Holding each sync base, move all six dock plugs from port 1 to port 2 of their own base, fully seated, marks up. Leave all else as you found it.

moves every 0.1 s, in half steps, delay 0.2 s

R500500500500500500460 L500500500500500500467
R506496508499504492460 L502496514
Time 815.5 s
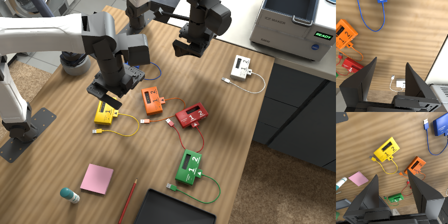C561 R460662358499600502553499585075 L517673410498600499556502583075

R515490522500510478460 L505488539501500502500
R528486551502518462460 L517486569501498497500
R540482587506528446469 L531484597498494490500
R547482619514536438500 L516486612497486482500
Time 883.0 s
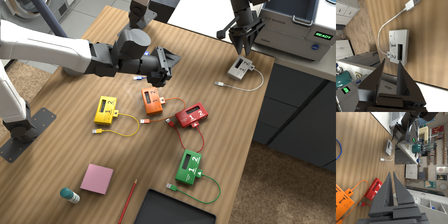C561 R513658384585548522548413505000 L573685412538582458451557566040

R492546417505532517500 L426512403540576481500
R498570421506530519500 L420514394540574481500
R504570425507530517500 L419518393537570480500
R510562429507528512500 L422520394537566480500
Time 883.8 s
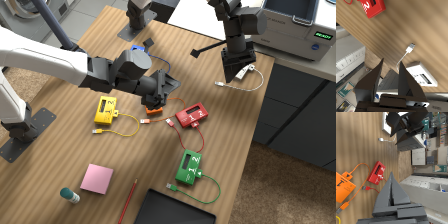C561 R514665364583556505556418489000 L553683382526586457516540590042

R508576456504520505500 L427532396533566476500
R506576461 L429534400535568475500
R505576465503514501500 L431538411535572475500
R504576472502512499500 L439542425536574472500
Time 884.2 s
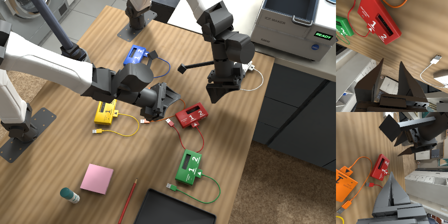C561 R514674358581559500558421483000 L542684363524588459546527584042

R505572476 L454546450534572473500
R507566480503510497500 L468546474533566476500
R508552482 L485540491528554478500
R507538484 L498532501523540482500
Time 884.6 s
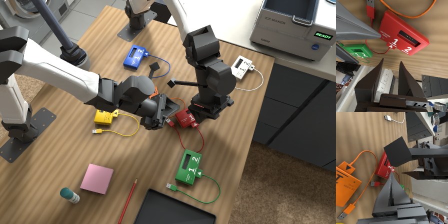C561 R514684356579561498560422481000 L531687347521589460575512566042

L506522504516528487500
hold
L508514503
L506516504508506494500
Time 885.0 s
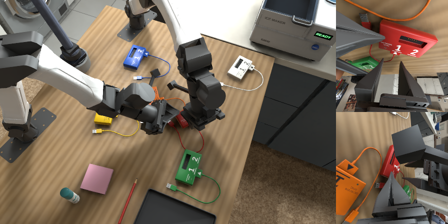C561 R514690355579561498559422480000 L528691345520591463587501549042

hold
hold
L502518504
hold
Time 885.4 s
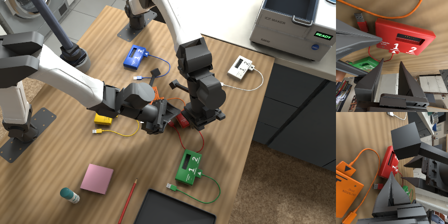C561 R515689355581559498557421480000 L529690345521590463589499546042

hold
R522510500502506495500 L501520493499504498500
R539504510504504488500 L501522487495504498500
R542514513 L497536493496504500500
R539518512503504490500 L493548503499504503500
R530514509501504493500 L489546511503504503500
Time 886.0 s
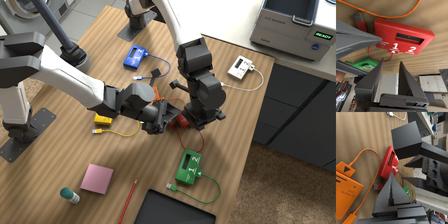C561 R515690355581559498557421479000 L529690345521590462589498546042

R516512507500504496500 L492530507503504503460
R497526499498504505500 L496514500499504503460
R481546490496504517500 L498508494498504501460
R463566485494504526500
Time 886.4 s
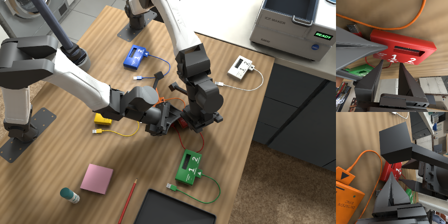C561 R518693357581558498557420479000 L528696347520591464589498545040

R451584481490504534500
R449586480
R447586483491504536500
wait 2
R364666491487494574500 L531466449473502487500
R283736498485486610500 L561424401451498475500
R231770508485478632500 L584380357426498461500
R207782514487474642500 L594352334415498455500
R253754499485482623500 L564412392447498472500
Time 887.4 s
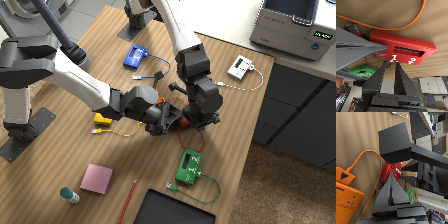C561 R517695357580560498558421480000 L529696346520591464589499546025

R321710485485492595500 L532476461485500491500
R387648482490498565500 L517494482497500499500
R440592481492500538500 L513498490502498499500
R450580484494500533500 L511498491500498500500
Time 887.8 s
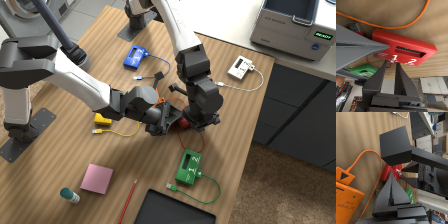C561 R516696357580561498559422480000 L529696345520590462589499545025

R447584487
R444588490493498535500
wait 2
R352676492488492581500 L539458437471498486500
R265750497484484619500 L562416388444500473500
R208784509485476642500 L583362339416500459500
R181794518487470652500 L595328310400500450500
R231766502485480632500 L567388362432504465500
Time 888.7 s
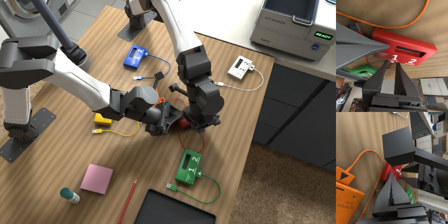C561 R517695356580560498558421480000 L529696345519591464589500545025

R303720488483490602500 L531458429472508484500
R376654488489496567500 L517482463489510494500
R438594491492500538500 L508494482497510497500
R449580493494500533500 L507496486499508498500
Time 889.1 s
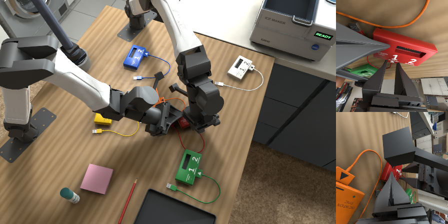C561 R516696357579561498559422480000 L529696345519591463590500544025

R446586494
R442590496493500535500
R442592496
hold
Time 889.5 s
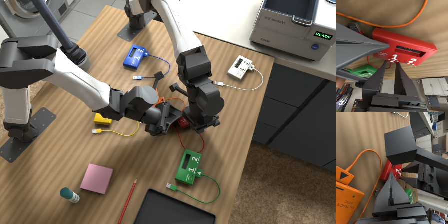C561 R517694356581559498557421479000 L528696345517592464590499543025

R425608496492498544500 L513486473490504496500
R343684497487492583500 L532452426465502484500
R249762499482484626500 L555404370436500470500
R187794511484474651500 L580344316405500457500
R157806517487470663500 L598304285386502447500
R213774505484478641500 L576366342419504462500
R287728488485490610500 L542440413459508480500
R367658485488496572500 L521472457483508490500
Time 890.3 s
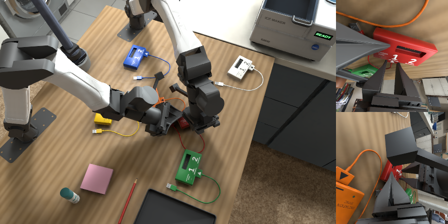C561 R516696357579561498559422481000 L528696344518591463590500543025

R433594484494500539500 L509492485497510497500
R445580486494500533500 L506494489499508498500
R441586487 L508494488
R438588491493498535500 L508492488
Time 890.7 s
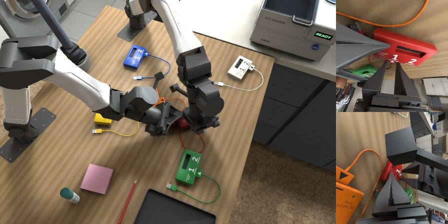C561 R517695356580560497558421480000 L528696344517591463591500541025

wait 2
R336690489487490585500 L535442421463504483500
R238774488482482631500 L560388357429502469500
R168810502485472658500 L585318297395502454500
R129822513486466672500 L601270260373504444500
R191790499485476649500 L581336313405508457500
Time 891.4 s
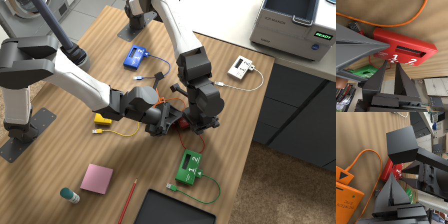C561 R517694356581559497557421480000 L528696344516592463592500540025

R271746484483488617500 L551418388449510476500
R359658488490492575500 L528462452480510489500
R433586491494496539500 L510490494501510497500
R446576494494496533500 L507494501504510498500
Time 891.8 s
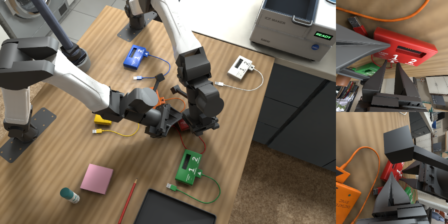C561 R516697355579561497559422480000 L528695341517590459592500538025

R444578495495496535500 L507492501502508499500
L506492500
hold
R443578497495496535500 L508492499499506498517
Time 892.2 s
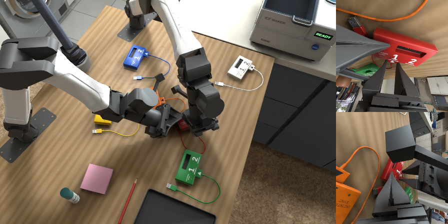C561 R518694354581559496557420479000 L528696342515591461593500536025

R470528495497498519500
R495476493499500503500 L508490499
R486468493498500501500 L506478500497502499500
R476466495496504502500 L506462500497498499500
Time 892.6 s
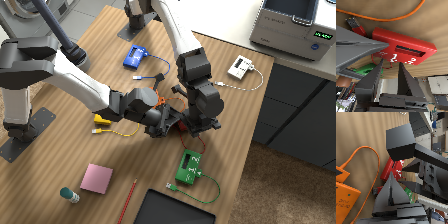C561 R518694354581558496556420478000 L528696342515591461594500535042

R485450495493514492500 L506446500496498500500
R495442498487528484500 L506430498
R508464499482542482500 L501422493491502499500
R519486503477550481500 L495422493488508498500
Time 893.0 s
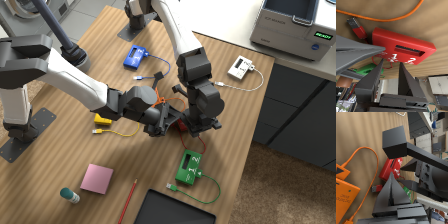C561 R517690354582557495555420478000 L528695342515591461594499535042

R524496495475556480500 L491442493488512498500
R527500480475558480500 L486458493490516496500
R525502472478552483500 L488464492490518496500
R521488472484544483500 L490472491490516496500
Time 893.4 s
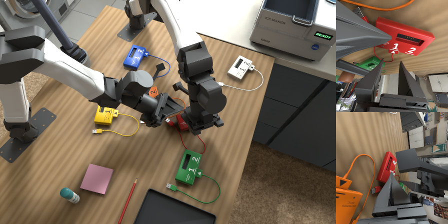C561 R517687357583551479547414479000 L528690341515590459594500534042

R521478476491532482500
hold
hold
hold
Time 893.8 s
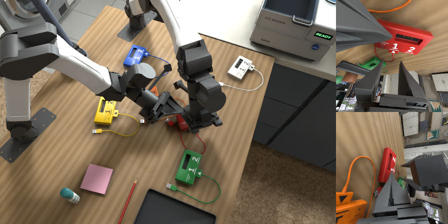C561 R518689356579546459541411480000 L527690341514590458596499529042

R513492499
hold
hold
R525502498501500493500 L503474486484500498500
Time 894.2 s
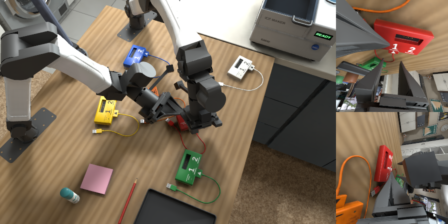C561 R519688354578543455538410479000 L527690341514589457596499528042

R534514493501496493500 L509484485480496498500
R533532491500496496500 L510496492482496499500
R523544493498496501500 L505506496486496502500
R512542493499496503500 L506512498491496504500
R504536498498496505500 L504514500493496505460
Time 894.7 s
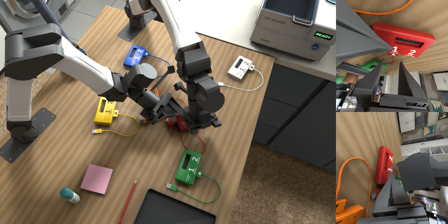C561 R520690353578543455537410479000 L528692341514589456596499529042

R490538497496496512500 L506506498495496504460
R477556492494496522500 L504502498495496504470
R463572489491498530500
R453586485487498538500 L504500498
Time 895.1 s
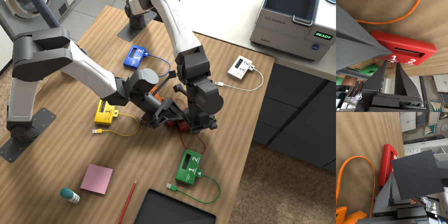C561 R521693352578543454538410480000 L527696342513589456596500529025

R450588484488498539500
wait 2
R384666491482486577500 L521458446473500492500
R320734498479474612500 L539416395449502480500
R278772507478464632500 L555370350424506468500
R258788510478460641500 L557348338417506465500
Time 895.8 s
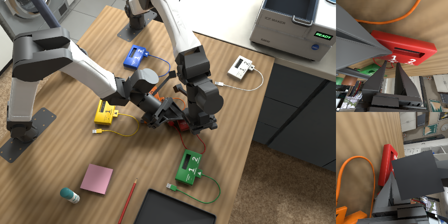C561 R520694352578544455539410480000 L528696342514589456596500530025

R293758496476470622500 L533414411458504483500
R346708483477482596500 L504490498505502502500
R399646481481492564500 L479536558535500516500
R442592485485500538500 L466568581545500520500
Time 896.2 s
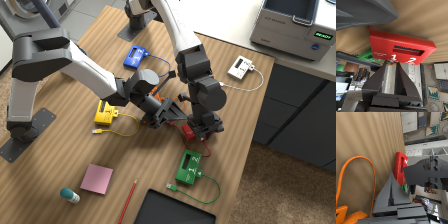C561 R519696353578547458543412480000 L532688329520577439596498529025

R451580486486500534500 L470568570540500518500
R448584484486500534500 L481550544
hold
hold
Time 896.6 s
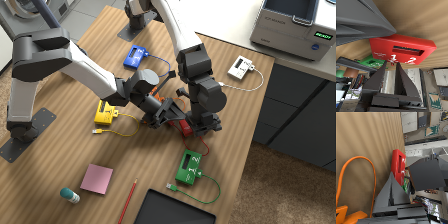C561 R520694353578545457540411479000 L530692336516585450596499529025

R445590488
hold
R463548494489498526500 L498510527511498506500
R490486502494498507500 L513490531505492502500
R506474515496496502500 L527486541505488502500
R517494530496488506500 L539492553507484501500
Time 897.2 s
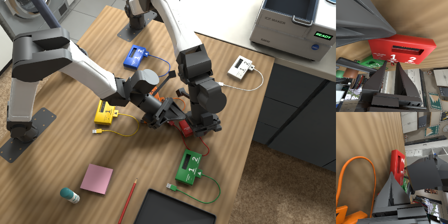C561 R521694353578545457540411479000 L530692336516585450596499529025

R534502540497484503500 L541498559508482503500
R550498544498484496500 L536498557510484503500
R547512535498486494500 L525490546507486501500
R521540526496488502500 L517480532
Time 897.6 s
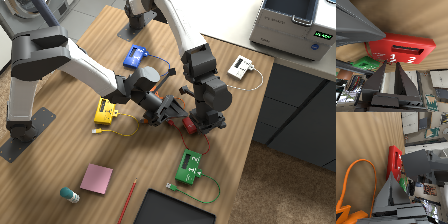C561 R522692355579545459541411481000 L535695341517587453594500534025

R499552513495490509500 L511478526502492499500
R489552505495494513500
R474568495492496523500
R461588484488498533500
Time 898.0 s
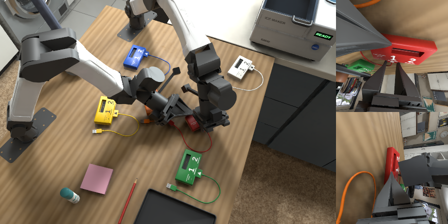C561 R526694357581543461540410482000 L536696343518588455593500536025

R455596480487500538500
R453596480
R454596482487498538500
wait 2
R473554492491498525500
R501490502496498506500
R510460503498494496500
R512452497500486494500
R510474492500478496500
R508512484501474502500
R504534483500476504500
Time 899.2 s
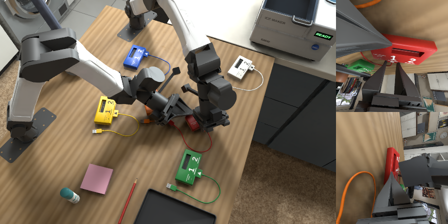C561 R527693356581543461540410483000 L536696344518588455593500536025

R500542494
R493546503497484508500
R483554507496490512500
R470568499494494522500
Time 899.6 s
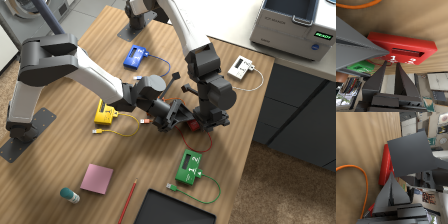C561 R528694352584544467541410486000 L536696344518588455593500536025

R454590493490496534500
R449598491490496539500
hold
R449598491
hold
R449598491
R401654469483498563500 L491490542517490504500
R325742436469502603500 L463516578540486514500
R260798404458506636500 L433540627565482527500
R203838371449512661500 L403562680590482545500
R186844350444518670500 L387562715602484553500
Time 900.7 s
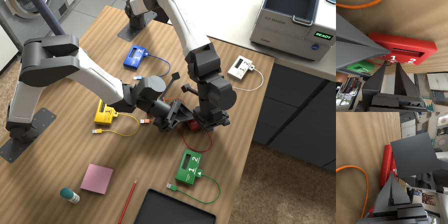C561 R528694353584543467542410487000 L537696344518588456593500537025

R191834337441524667500 L373546740611492554500
R193828332440526665500 L367544751614496557500
L365550752616494561500
R230794368450518646500 L399548697589494548500
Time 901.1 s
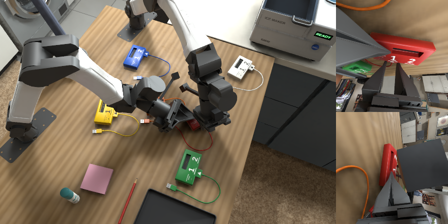C561 R527697352583546467544411488000 L536697346518590462591499542025

R285762424464506623500 L451538607549494525500
R352698466476498590500 L483520544519496510500
R424622494488496550500 L503500503502498499500
R451586503492496533500 L510492487494498496500
R451588503492496533500 L510492487494498496500
R451590501 L507494491496498495500
L508494493
hold
R467554498493498525500
R494488507496498506500
R497464510497500499500
R489466509500504500500
R484484509501504502500
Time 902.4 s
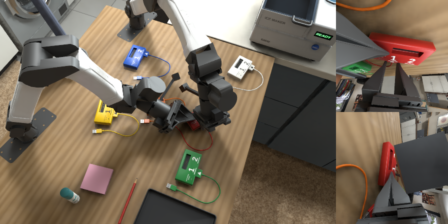C561 R528694353584543467541410486000 L536696345519590460591500542025

R487510505500506500500
R487528501
R488536496
R486544493500506504500
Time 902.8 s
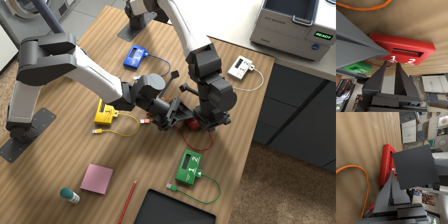C561 R528692354584543468541410486000 L536696345519590460591500543025

R483552490498504512500
R472566485496502521500
R458586481491500532500
R453596480489498537500
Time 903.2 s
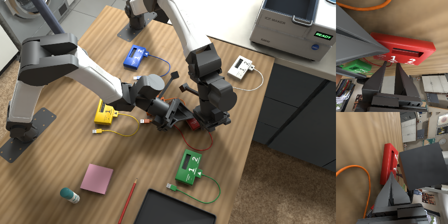C561 R527694353584544466541410486000 L536696345519590460591500543025

R452596483
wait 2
R477524492494498518500
R497468497498498501500
R493462499498496501500
R483474496500494504500
R483498496
R483530496
R485548495
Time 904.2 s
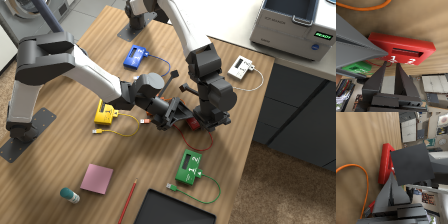C561 R527691353584543467541410486000 L536696345519590460590500543025

R490546497
R490548496497496508500
R482556492495498515500
R467572488493498525500
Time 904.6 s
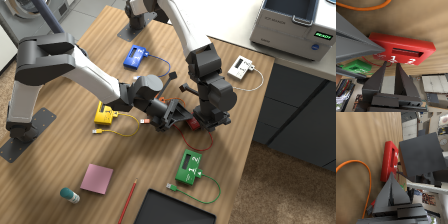C561 R526694353584544467542410486000 L536696345519590460590499543025

R455590484490500534500
R452594483489500537500
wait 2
R480522489493500516500
R502458495498500501500
R507436495498500496500
R505428496 L507494495
R497440503500494500500 L506480500496494495500
R485464511502488504500 L504468505493490494500
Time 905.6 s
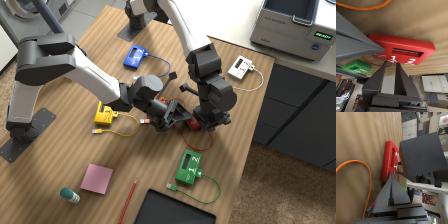C561 R525693352583545467543411486000 L536696345519590460590499543025

R478482520506480508500 L500466515493486494500
R470494527510472513500 L497466525493480494500
R462498535515466515500 L492466533493476494500
R458498541517462515500 L491468536493472494500
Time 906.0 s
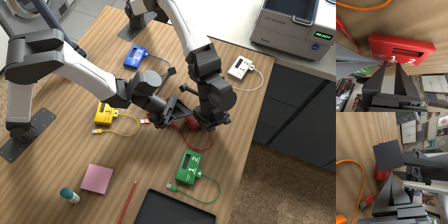C561 R525687353584544469542410486000 L536696345520589460590499544025

R456496546517458515500 L493468535493470494500
R459496547517458515500 L495470530493470494500
R461496542514464514500 L498470522493472492500
R466496533513470510500 L502472514493476492500
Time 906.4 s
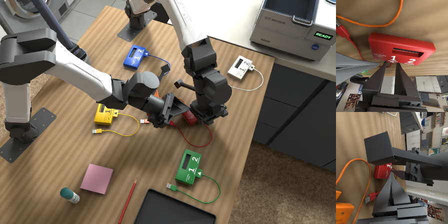C561 R522687357585549483548413486000 L534696351523590462586499551025

R471496525508478510500 L501472508
hold
hold
hold
